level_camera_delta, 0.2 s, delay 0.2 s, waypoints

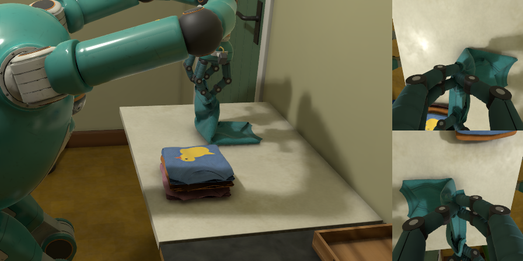R 66 487 1317, -7 100 -1, -97 -7 -24, 0, tips 0 -7 143, 12 6 144, -12 6 144. L 38 488 1420, -7 100 -2, 96 7 26, 0, tips 0 5 142, 12 -5 145, -12 -7 144. Base. Camera 1418, 2 41 91, 100 -6 0

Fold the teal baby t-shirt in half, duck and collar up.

R483511497500500501500t500520488i500485492m500484492 L484511496500500500500t500481488i500516492m500517492 B500500500
